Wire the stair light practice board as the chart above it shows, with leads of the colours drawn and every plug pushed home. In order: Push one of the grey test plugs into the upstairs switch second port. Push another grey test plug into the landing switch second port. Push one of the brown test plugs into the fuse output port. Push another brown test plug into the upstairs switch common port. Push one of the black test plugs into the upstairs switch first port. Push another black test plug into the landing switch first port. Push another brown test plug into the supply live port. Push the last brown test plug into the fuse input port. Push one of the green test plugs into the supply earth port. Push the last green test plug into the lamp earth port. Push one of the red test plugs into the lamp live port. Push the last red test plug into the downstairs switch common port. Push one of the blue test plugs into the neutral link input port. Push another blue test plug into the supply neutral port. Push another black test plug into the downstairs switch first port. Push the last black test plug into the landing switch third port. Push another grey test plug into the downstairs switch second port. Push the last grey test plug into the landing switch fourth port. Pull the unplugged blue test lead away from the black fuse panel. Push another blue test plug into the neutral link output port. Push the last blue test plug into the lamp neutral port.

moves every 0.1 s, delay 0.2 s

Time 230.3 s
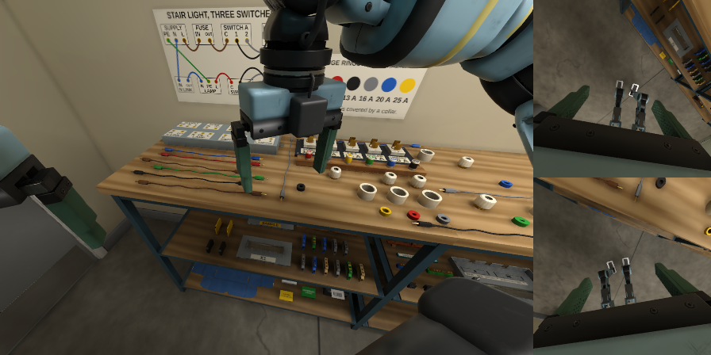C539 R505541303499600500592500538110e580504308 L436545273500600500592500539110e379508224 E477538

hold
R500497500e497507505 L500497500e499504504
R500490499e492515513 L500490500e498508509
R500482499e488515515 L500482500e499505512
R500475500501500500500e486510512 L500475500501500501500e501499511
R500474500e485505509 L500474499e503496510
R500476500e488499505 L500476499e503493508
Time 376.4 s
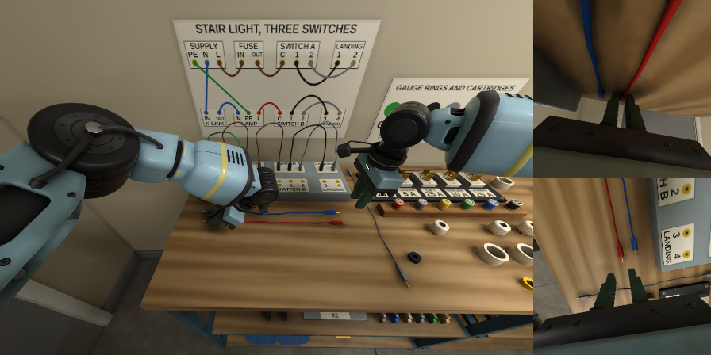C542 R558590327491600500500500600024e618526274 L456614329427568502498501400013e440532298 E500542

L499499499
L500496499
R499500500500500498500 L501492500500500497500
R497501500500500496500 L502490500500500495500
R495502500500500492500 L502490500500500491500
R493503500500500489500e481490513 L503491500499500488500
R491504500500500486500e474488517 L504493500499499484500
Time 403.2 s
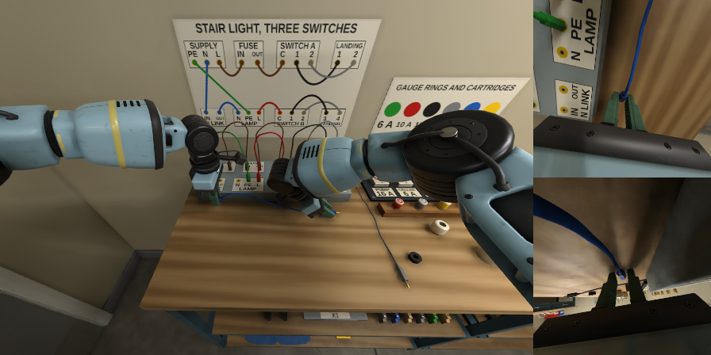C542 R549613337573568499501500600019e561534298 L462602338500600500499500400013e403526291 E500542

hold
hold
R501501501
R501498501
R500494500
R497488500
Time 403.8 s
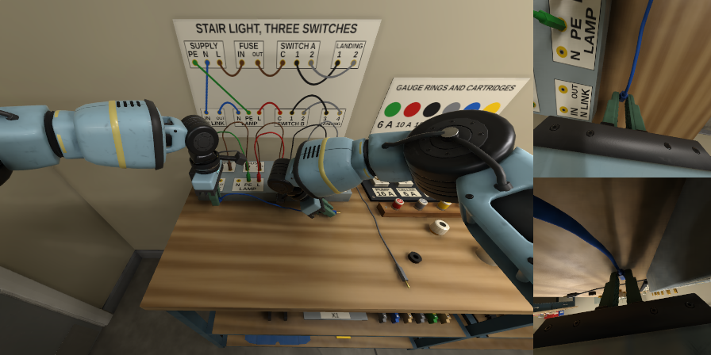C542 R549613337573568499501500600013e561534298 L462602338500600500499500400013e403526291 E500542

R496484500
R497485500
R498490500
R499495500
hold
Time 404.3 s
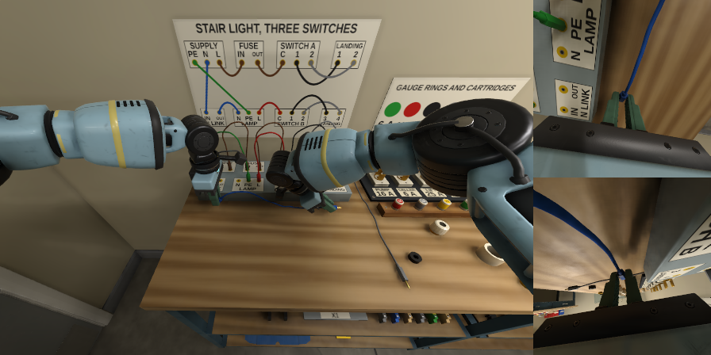C542 R548606337573568499501500600013e562530298 L462602338500600500499500400013e403526291 E500542

R500500500
hold
R500500500 L500499500
R499496500 L501496500
R497491499500501501500 L501493499500499500500
R496487498502502503500 L502491498501498499500
R496485497503504506500 L502490498501497498500
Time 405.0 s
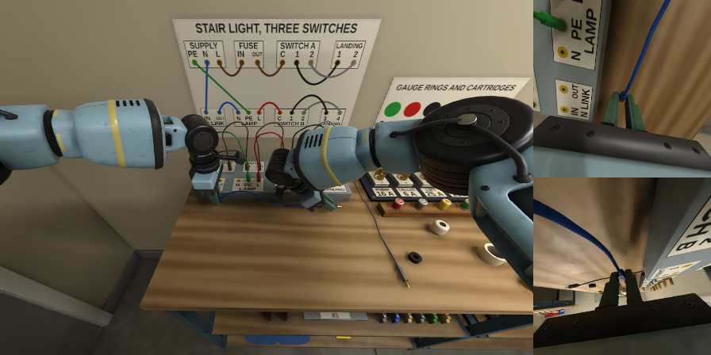C542 R547604337573568499501500600013e562529297 L462601337500600500499500400013e403525291 E500542

R496486495505506509500 L502488497502495496500
R496488493506507511500e519482495 L502488495502494496500
R496490493507507513500 L502489494503493495500
R496492493508508514500 L502489494503491494500
R496494492508508514500 L500491493503490493500
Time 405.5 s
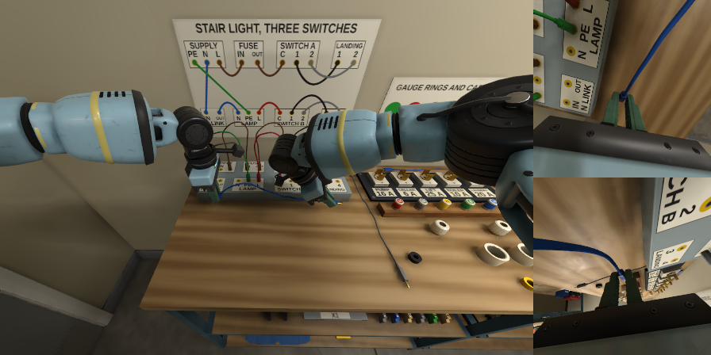C542 R545598334562579499511492599013e571521295 L463595336505600503507503400013e399523288 E500542

R496492493508508514500 L500491493504490493500
R496492492508508514500 L499492492504489493500
R496493492508509514500 L500492492504489493500
R496493493508508514500 L500493493504489492500e486494488
R496492494508508514500e526493488 L499493493504489492500e486495487
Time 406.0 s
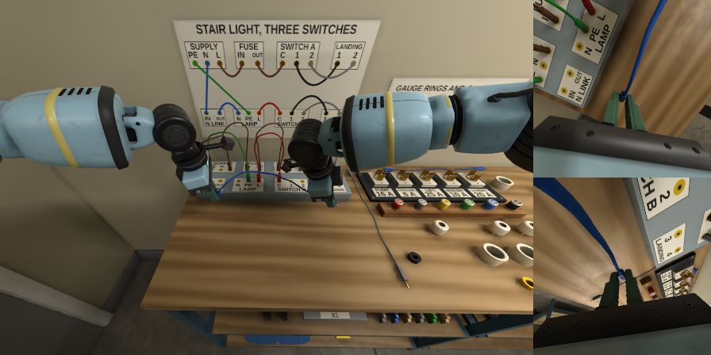C542 R543594330540592505529482594013e585517291 L463591332517598513527508404013e390522282 E500542

R496492493508508514500 L499492493504490493500
R496491493508508514500 L499491493504490493500
R496492493508508514500 L499493492504489493500
R496491494508508514500 L499493492504489493500
R496491494508508514500 L499492493504489493500
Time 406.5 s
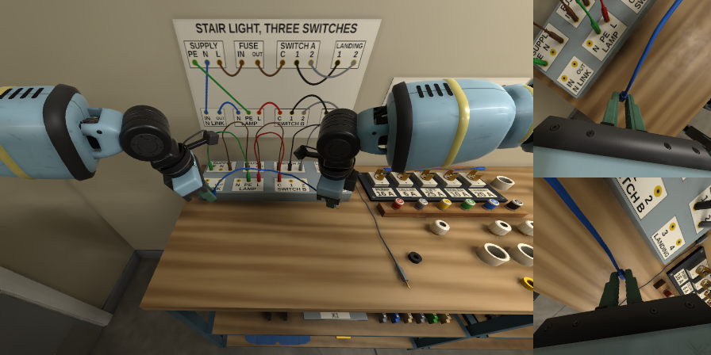C542 R541589327516597516548478585013e600515284 L463586328526593524547510412013e382519275 E500542

R496491494508508515500 L499492493504489493500
R496490494508508515500e523500483 L499492493504490493500
R497490494508508514500e520501484 L499492493504490493500
R497490494508508514500 L499492493504489492500
R496490494508508514500 L498492493504489492500
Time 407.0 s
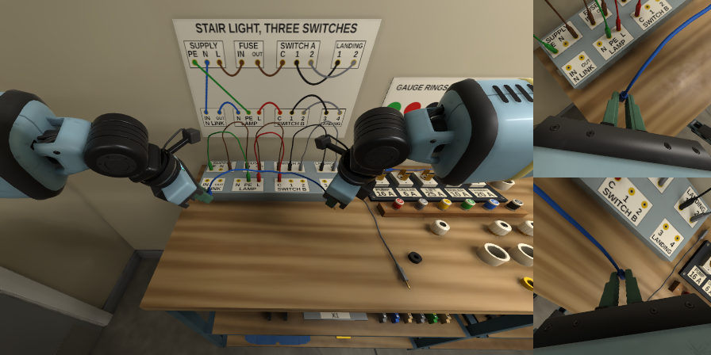C542 R539584323493595530566481573013e612515275 L462582324532587537564509424013e375520269 E500542

R497490494508508514500 L498492493504489493500
R497490494508508514500 L499492493504490493500
R497490494508508514500 L499492494504490494500
R497490495508508514500 L498493494503491494500
R498490495507507513500 L498495495503493495500
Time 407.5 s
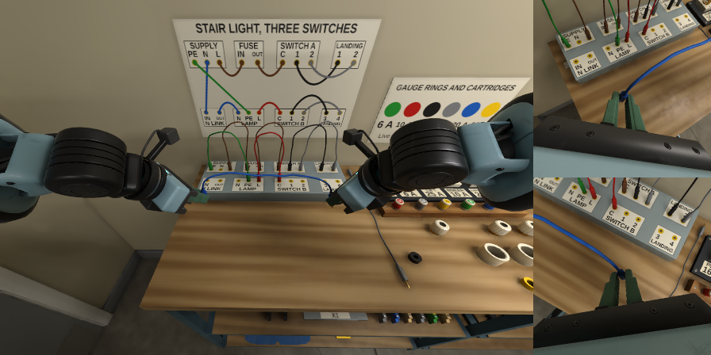C542 R537579320476585546580490560013e622520267 L461577320535579550579504439013e371522264 E500542

R498492496506505510500 L499496496503494496500
R499494497504504507500 L499496497502495497500e499498497
R499497498503503505500e504501495 L499497498501496498500
R500498499
R500499500
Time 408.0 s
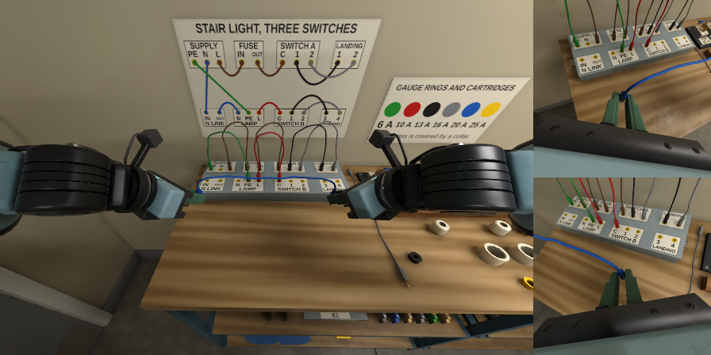C542 R536574318466574558586500550013e628524262 L461574318534574558586500449013e369522262 E500542

hold
hold
hold
B500504500
B500511500
B500519500
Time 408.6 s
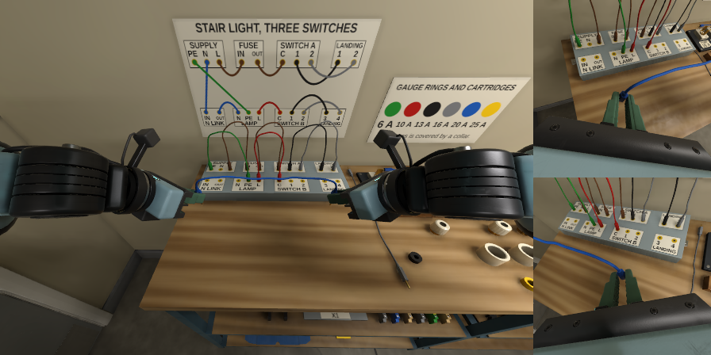C542 R536574318466573559587500550013e627523262 L461574318534574558587500450013e368522262 E500542

L497500500500500499500 B500526500
B500530500
B500532500
B500532500
B500530500
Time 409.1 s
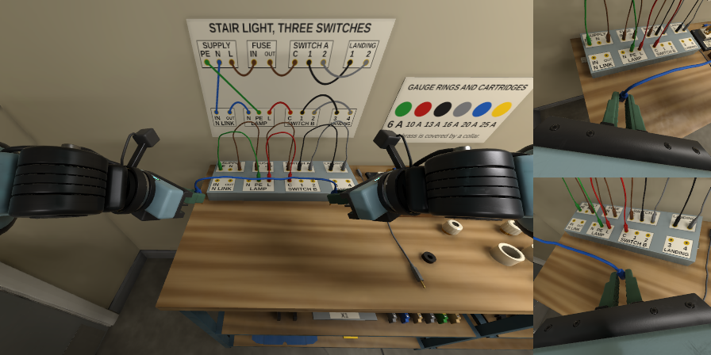C542 R536574318466573559587500550013e626523262 L461574318534574558587500450013e367522262 E500542

B500525500
B500519500
B500511500
hold
hold
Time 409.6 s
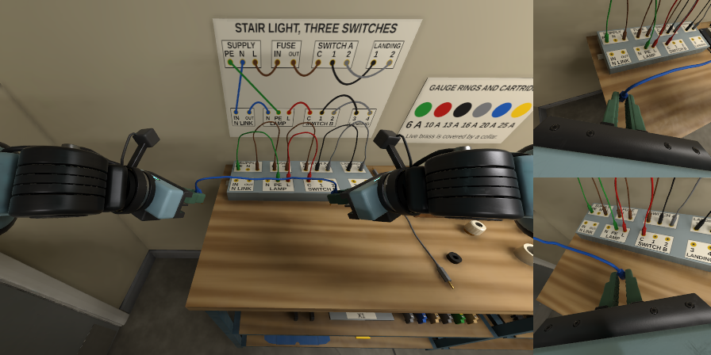C542 R536574318466573559587500550013e628523262 L461574318534573558586499450013e369522262 E500542

hold
hold
hold
hold
hold
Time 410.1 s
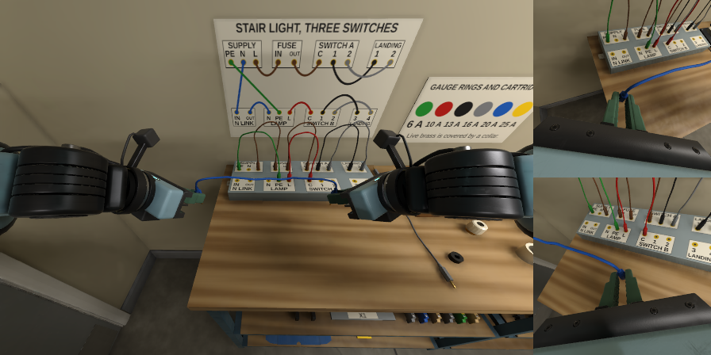C542 R536574318466573559587500550013e628523262 L461574318534574558587500450013e369522262 E500542

R498501503 L502502505500499500500
R494501506 L503504512500498500500
R492502509500501500500 L505507521500497500500
R490503511 L508510529500496500500
R487504513500502500500 L510512538500495500500e521502525
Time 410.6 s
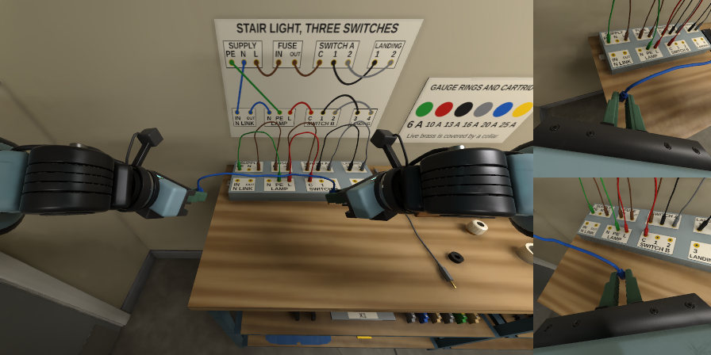C542 R534574319466573559587500550013e625523264 L461575321533574559587500452013e371522266 E500542

R485504516 L512514544500494500500e526503528
R482504519500502500500 L512515545501494500500e527504527
R480505521500502500500 L512517544501494500500e528507526
R478505522501502500500 L512516542501495500500e528508524
R478505521501502500500 L511517538500496500500e525509521
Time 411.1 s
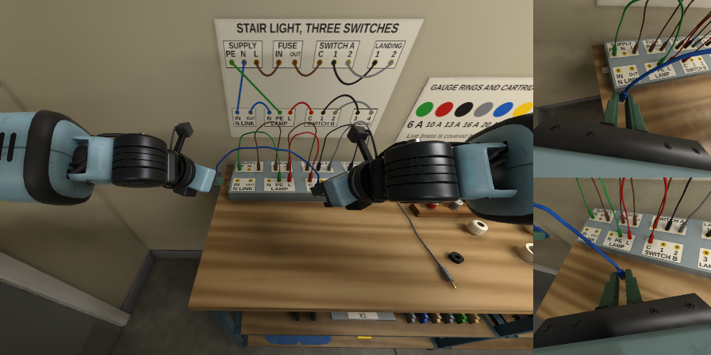C542 R526576328468573560588500547013e615522275 L467583343527574562592500460013e385524280 E500542

R481505519500502501500 L509517532500497500500
R483504517500502501500 L508517525
R486503514500502500500e484499511 L507514519
R489503511e485499509 L505512513
R492502509e489498506 L502507508
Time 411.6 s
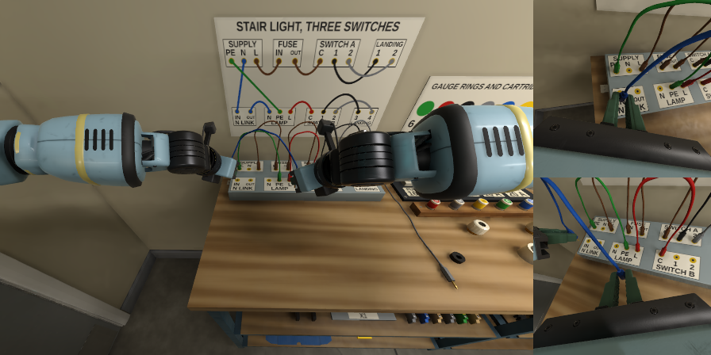C542 R516578338470573562590501543013e604522284 L473591360523574563594500466013e396529288 E500542

R494502507500501500500 L501505503
L501501502
L500502500
hold
hold
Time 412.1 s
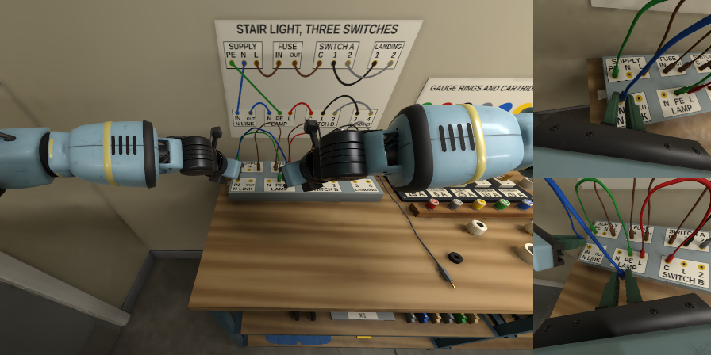C542 R513580342471573562591500542013e600523286 L474596363523574564594500466013e398532290 E500542

hold
R499500500 L500502500
L500504501500500499500
R500500500 L500505501
L499505500
L500505500
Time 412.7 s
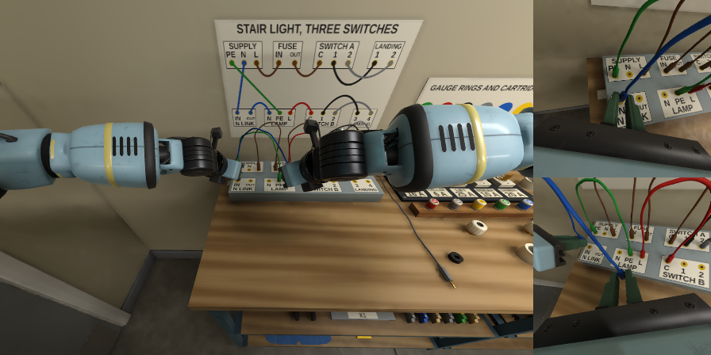C542 R512580342471573562591500542013e600523286 L474597364524573564594499465013e398533290 E500542

L500505500
L500505500
L500505500
hold
L500502500
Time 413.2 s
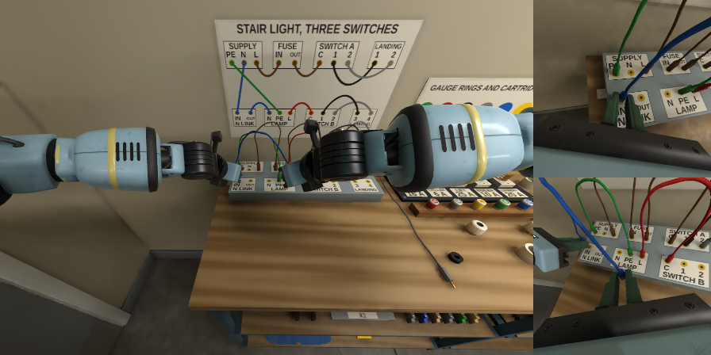C542 R513580342471573562591500542013e600523286 L474599364524573564594499465013e398534290 E500542

hold
hold
L500507500
L500512500
L500515500
L500515500
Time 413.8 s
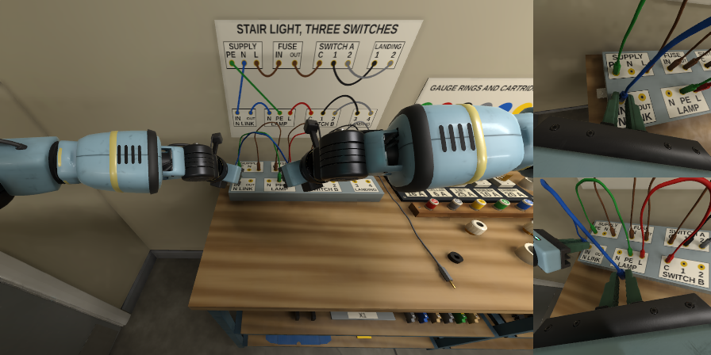C542 R513580342471573562591500542013e600523286 L474601364524573564594499465013e398536290 E500542

L500517500
L500518500
L500515500498500501500
L500514500
L500511500
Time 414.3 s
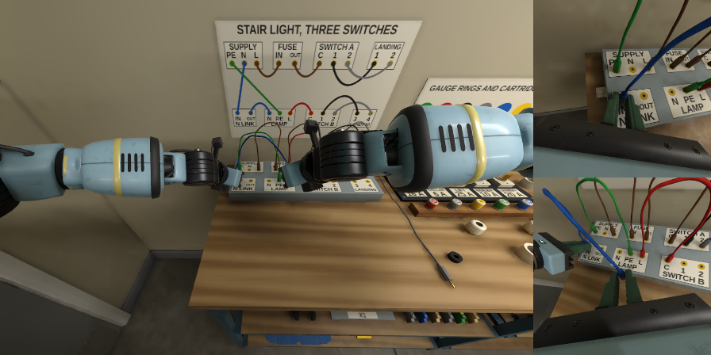C542 R513580342471573562591500542013e600523287 L474603364524571566594500465013e398538291 E500542

L500506500
L500502500e503493501
L500499500
hold
L500498500
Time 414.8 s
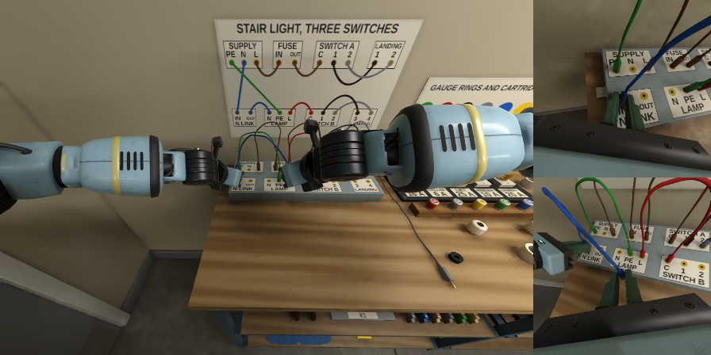C542 R513580342471573562591501542013e600523286 L474602363524573564594500465013e398536290 E500542

hold
hold
L500498500500500500510
L500498500500500500507
hold
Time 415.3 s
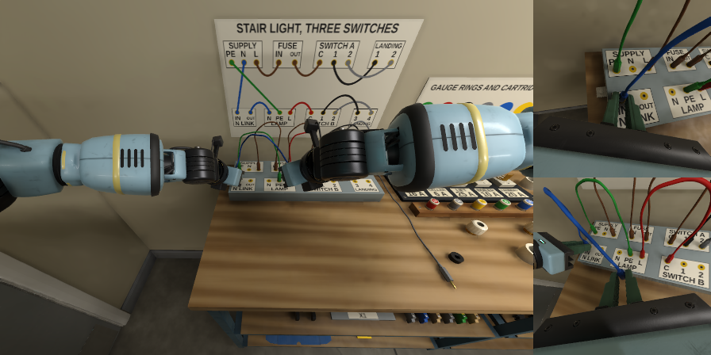C542 R513580342471573562591500542013e600523286 L474602363524573564594500465013e398535290 E500542

hold
L500500499
L499498497
L498493493
L496488489
R498500502 L494482485500500500504
